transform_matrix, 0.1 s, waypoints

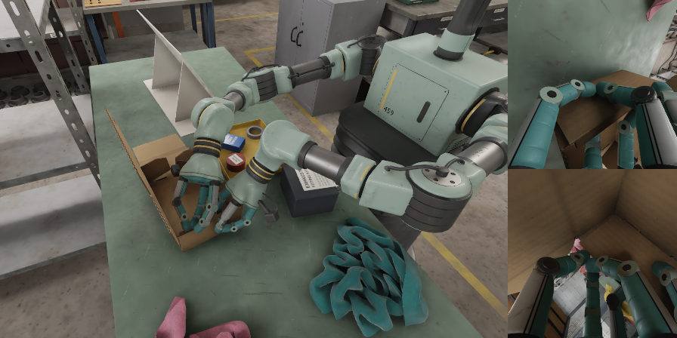R 737 26 942, 51 65 -56, -85 31 -42, 3, tips 0 -12 147, -3 -1 140, -12 8 148. L 673 26 893, 60 3 -80, 66 55 52, 8, tips 0 14 144, 7 1 142, -13 -6 144. Base. Camera 809 388 1460, -36 -61 -71, -87 49 3
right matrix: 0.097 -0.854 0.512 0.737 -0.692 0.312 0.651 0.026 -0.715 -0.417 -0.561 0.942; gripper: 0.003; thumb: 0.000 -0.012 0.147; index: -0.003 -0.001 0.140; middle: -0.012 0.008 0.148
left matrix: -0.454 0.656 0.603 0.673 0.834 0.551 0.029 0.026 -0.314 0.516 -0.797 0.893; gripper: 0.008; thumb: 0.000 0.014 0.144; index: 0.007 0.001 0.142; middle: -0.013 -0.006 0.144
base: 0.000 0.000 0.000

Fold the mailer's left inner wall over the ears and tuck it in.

right matrix: 0.088 -0.858 0.506 0.738 -0.697 0.309 0.647 0.027 -0.711 -0.410 -0.571 0.930; gripper: 0.021; thumb: 0.000 -0.010 0.146; index: 0.033 0.017 0.154; middle: -0.008 0.005 0.147
left matrix: -0.453 0.657 0.603 0.674 0.837 0.546 0.033 0.024 -0.308 0.520 -0.797 0.892; gripper: 0.000; thumb: 0.000 0.013 0.143; index: 0.007 -0.002 0.142; middle: -0.009 -0.005 0.142
base: 0.000 0.000 0.001
